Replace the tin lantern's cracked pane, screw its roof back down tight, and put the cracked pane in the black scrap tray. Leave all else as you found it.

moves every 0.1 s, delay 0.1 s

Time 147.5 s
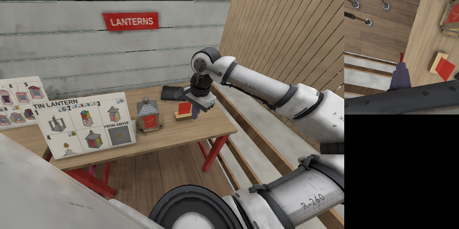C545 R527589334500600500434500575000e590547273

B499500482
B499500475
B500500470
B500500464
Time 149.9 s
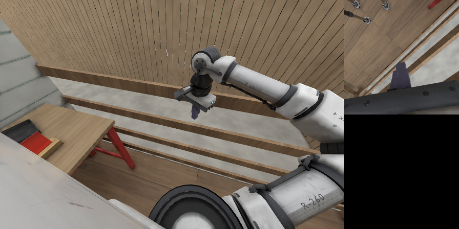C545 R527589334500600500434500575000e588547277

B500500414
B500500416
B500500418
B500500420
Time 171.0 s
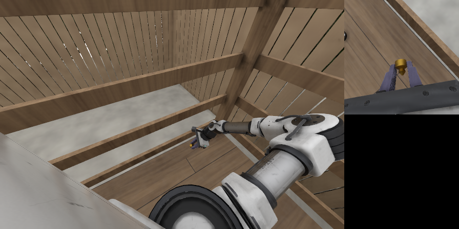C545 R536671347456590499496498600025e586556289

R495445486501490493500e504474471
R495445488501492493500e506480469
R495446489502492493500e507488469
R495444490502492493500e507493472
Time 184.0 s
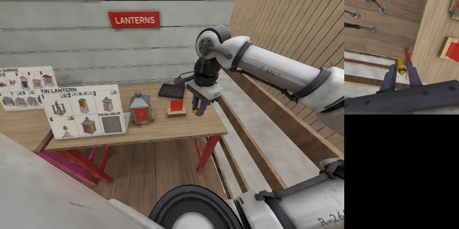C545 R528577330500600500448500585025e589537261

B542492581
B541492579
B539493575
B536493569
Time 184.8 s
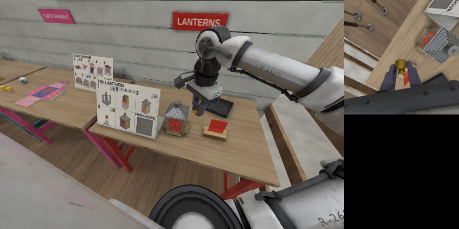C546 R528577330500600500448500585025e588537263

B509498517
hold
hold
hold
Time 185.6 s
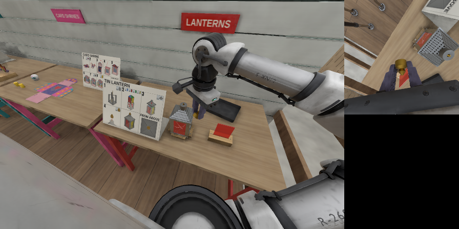C545 R528582329506600501453502588025e588537266

R509549491504515483500e500507513
R508551491504516482500e496503520
R507552493504516482500e491500527
R507552494505515482500e489508536
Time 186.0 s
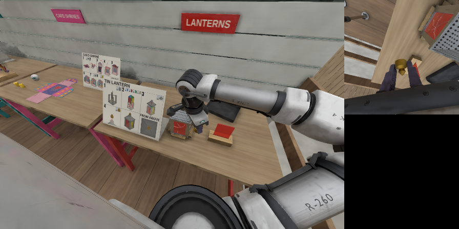C545 R532602326530595503473506596025e588540271

R506551496505514483500e488515543
R504552497504514484500e484515547
R503552498504514484500e477515550
R503551498504514485500e472514550
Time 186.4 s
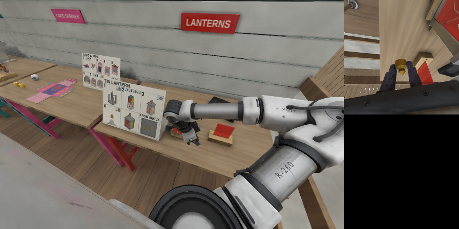C545 R534623324552585500494504600025e583544288

R502548499503510489500e476518542
R501545499502506493500
R500535499
R500524500501501499500
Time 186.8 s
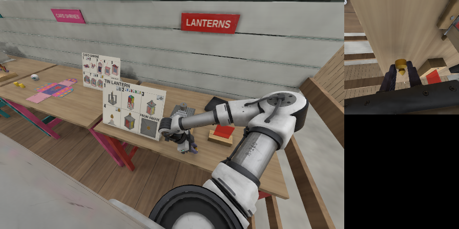C545 R535642324564577495507500600025e573552305

R500515500
R500512500
hold
R500503500
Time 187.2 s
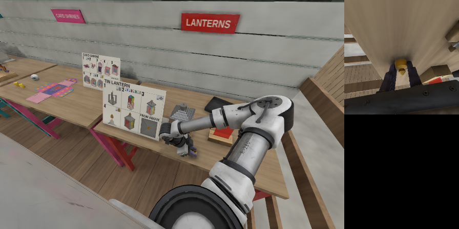C545 R535648324564576495507500600025e572557308

hold
hold
R500502500
R500501500500500501521
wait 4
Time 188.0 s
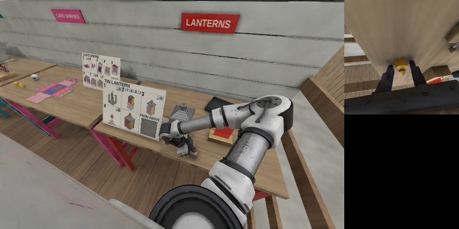C545 R535648324564576495507500600037e572557308

hold
R500498500
R500488500
R500476500500500501500
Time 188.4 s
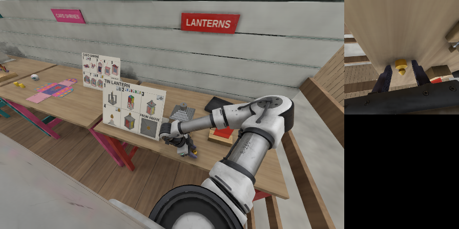C545 R535648324564577495507500600046e572557308

R499462500501502504500
R499453499502503508516
R497447500503505513500e522472455
R496445499503506517500
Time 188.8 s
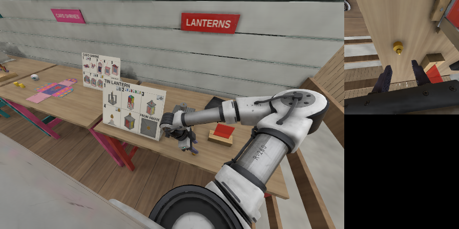C545 R534635324560580495509499600046e576547300

R496443500503507518500
R496442501503508519500
R495443505504508520500
R493445510504508520500
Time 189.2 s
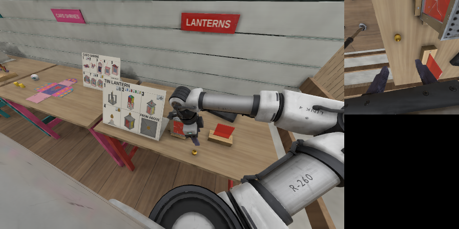C545 R532609324535594495520497598062e585539280

R490452523504507518500
R486461536503506516500
R483475548502505512500
R482487555501503508500
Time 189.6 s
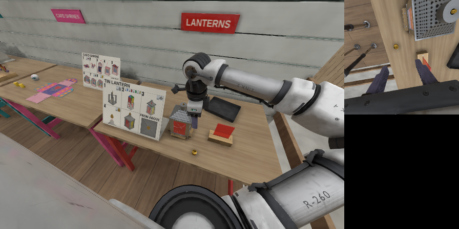C545 R528591334512599498530498596062e587540273

R482496558501502506500
R483501557502502505500
R485507552502502505500
R487514544501502504500
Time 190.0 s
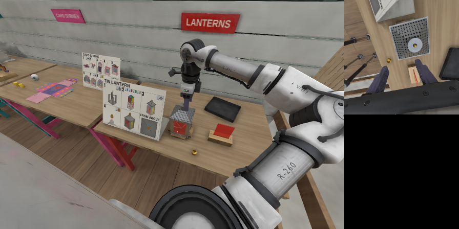C545 R521589357503600499533500594062e580541289

R492524528
R497530512
R500528502501500500500
R500521500501500500460
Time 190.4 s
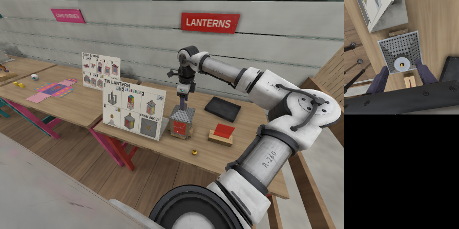C545 R519598366500600499534501594062e577546298

R500512500501500500460
R500505500500500500460
hold
R500500500500500500460
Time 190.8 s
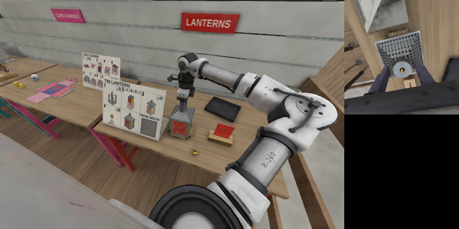C545 R519603366500600500534500594050e578549299

R500500500500500500460
R500500500500500500490
R500500501500500500490
R500500500500500500490
R500500500
hold
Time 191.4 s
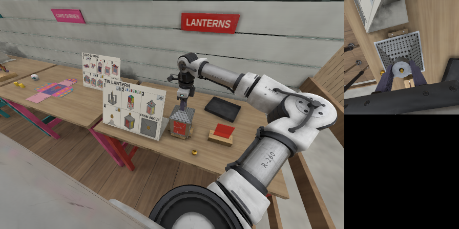C545 R519603366500600500534500594037e577549299

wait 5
R500500501
hold
hold
hold
R499493500
R499484500
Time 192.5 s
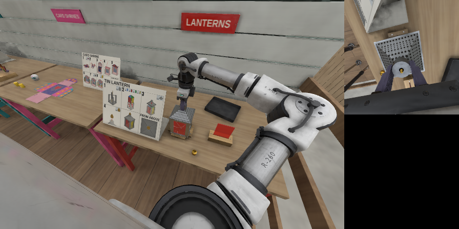C545 R519603366500600500534500594037e577549299

R500470500
R500461499
R500452500
R501450498
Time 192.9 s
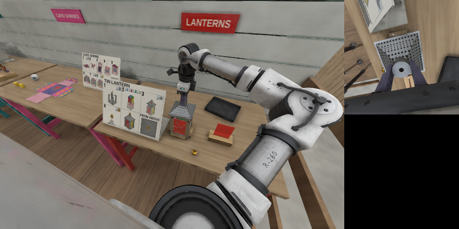C545 R519592366500600500534500594037e576544298

R510456490
R521467478
R532482468
R538493461
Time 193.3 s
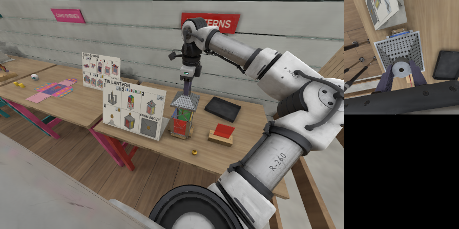C546 R522575362500600500534500594037e576537293

R541500459
R542501458
R542501458
R541501458
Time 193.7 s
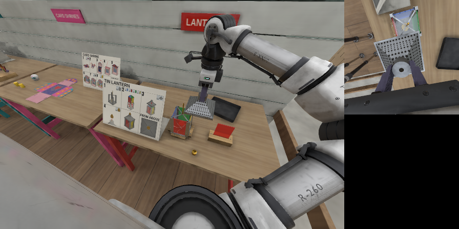C545 R538573346500600501534499594037e586539275

R541502459
R541506459e512510445
R538517462e507508444
R532529467e506514450
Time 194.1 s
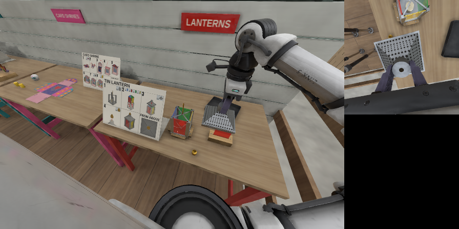C545 R554575330500600500534500594037e593544254

R522543478e507524467
R513552487
R506557495
R502557498
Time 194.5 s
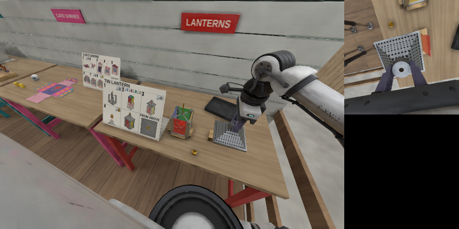C545 R564590320500600500534500594037e596553239

R500558500
R500558500
R500557500
R500554500
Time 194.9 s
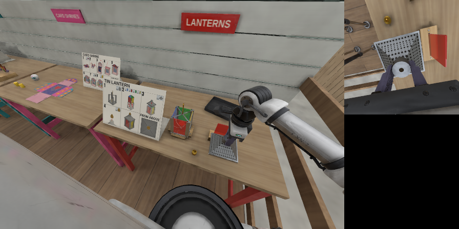C545 R564614319500600500534500594037e598564237

R500544500
R500533499
R500522500
R500515500
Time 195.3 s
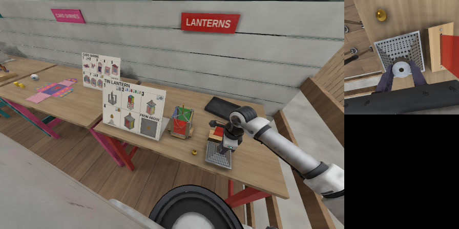C545 R564632319500600500534500594037e599573236

R500508500
hold
hold
R500502500500500500519
hold
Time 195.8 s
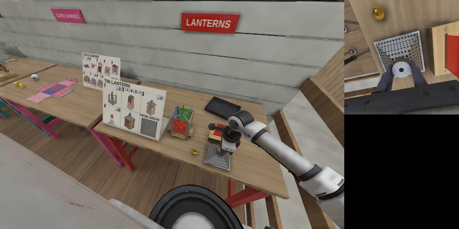C545 R564636319500600500534500594037e599575237

hold
hold
hold
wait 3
R500498500
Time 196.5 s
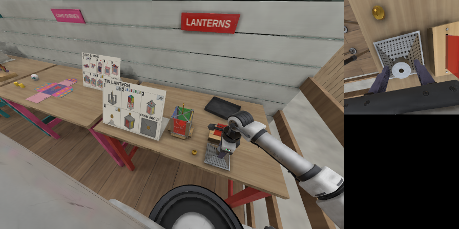C545 R564636319500600500534500594056e599575236

R500489500
R500477500
R500463500
R500452500
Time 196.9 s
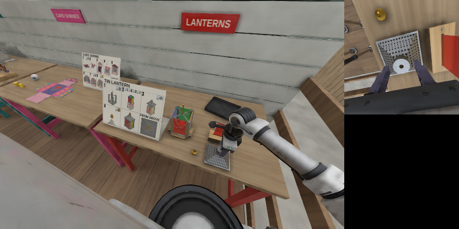C545 R564631319500600500534500594056e599573236

R497446502
R492447505500500501500
R480454514501500504500
R469464522503500509464
